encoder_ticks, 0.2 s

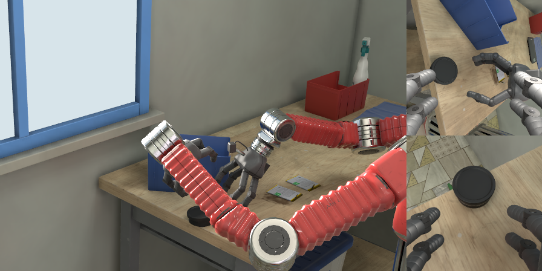R joints 66 -7 -67 77 49 -74 101, 524 243 943, 26 49 -83, 89 -46 1, 77, tips 18 -47 147, 18 46 147, -18 46 147, -18 -46 146. L joints 38 56 -7 87 -75 93 -80, 533 374 1058, 25 -75 -61, -21 -66 72, 90, tips 18 53 147, 18 -53 147, -18 -53 146, -18 53 147. Torso joints 445. Camera -465 1536 1773, 60 -71 -37, -75 -66 6
2795,1968,1283,2928,2609,1212,3195,77,18,-47,147,18,46,147,-18,46,147,-18,-46,146,2484,2682,1971,3037,1191,3102,1135,90,18,53,147,18,-53,147,-18,-53,146,-18,53,147,445

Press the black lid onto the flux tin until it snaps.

2787,2033,1298,3085,2583,1153,3289,97,18,-58,147,18,58,147,-18,58,147,-18,-57,146,2555,2665,1907,3016,1151,3157,1082,90,18,53,147,18,-53,147,-18,-53,146,-18,54,147,445
